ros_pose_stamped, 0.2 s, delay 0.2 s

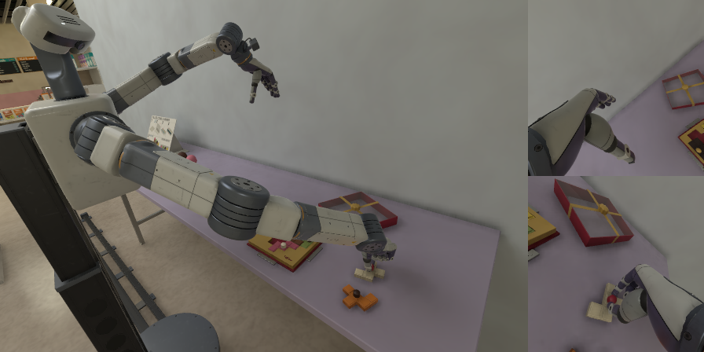R 568 -596 30, 0 0 -100, 99 16 0, 5, tips 15 32 124, 16 59 125, 6 44 68, -9 40 60, -21 39 55. L 608 -121 483, 0 0 -100, -100 0 0, 96, tips 15 12 123, 21 -106 124, 4 -106 125, -13 -107 122, -28 -104 102. Base. Camera 16 -871 622, 53 73 -43, 77 -63 -11
right_pose: {position: {x: 0.5680, y: -0.5962, z: 0.0299}, orientation: {x: -0.648, y: -0.762, z: 0.000, w: 0.002}}
right_gripper: {position: 0.0047}
right_thumb: {thumb_x: 0.0152, thumb_y: 0.0320, thumb_z: 0.1237}
right_index: {index_x: 0.0162, index_y: 0.0592, index_z: 0.1250}
right_middle: {middle_x: 0.0064, middle_y: 0.0440, middle_z: 0.0682}
right_ring: {ring_x: -0.0094, ring_y: 0.0397, ring_z: 0.0600}
right_little: {little_x: -0.0211, little_y: 0.0394, little_z: 0.0547}
left_pose: {position: {x: 0.6077, y: -0.1213, z: 0.4834}, orientation: {x: 0.707, y: -0.707, z: 0.000, w: 0.000}}
left_gripper: {position: 0.0960}
left_thumb: {thumb_x: 0.0151, thumb_y: 0.0120, thumb_z: 0.1231}
left_index: {index_x: 0.0211, index_y: -0.1056, index_z: 0.1242}
left_middle: {middle_x: 0.0040, middle_y: -0.1062, middle_z: 0.1253}
left_ring: {ring_x: -0.0125, ring_y: -0.1069, ring_z: 0.1215}
left_little: {little_x: -0.0281, little_y: -0.1044, little_z: 0.1022}
base: {forward: 0.0000, left: 0.0000, turn_left: 0.000}

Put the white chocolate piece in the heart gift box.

right_pose: {position: {x: 0.5664, y: -0.5909, z: 0.0575}, orientation: {x: -0.662, y: -0.750, z: 0.002, w: 0.000}}
right_gripper: {position: 0.0000}
right_thumb: {thumb_x: 0.0161, thumb_y: 0.0426, thumb_z: 0.1205}
right_index: {index_x: 0.0177, index_y: 0.0487, index_z: 0.1216}
right_middle: {middle_x: 0.0064, middle_y: 0.0441, middle_z: 0.0641}
right_ring: {ring_x: -0.0094, ring_y: 0.0407, ring_z: 0.0575}
right_little: {little_x: -0.0213, little_y: 0.0410, little_z: 0.0517}
left_pose: {position: {x: 0.6079, y: -0.1215, z: 0.4833}, orientation: {x: 0.707, y: -0.707, z: 0.000, w: 0.000}}
left_thumb: {thumb_x: 0.0150, thumb_y: 0.0120, thumb_z: 0.1231}
base: {forward: -0.0001, left: 0.0001, turn_left: 0.000}
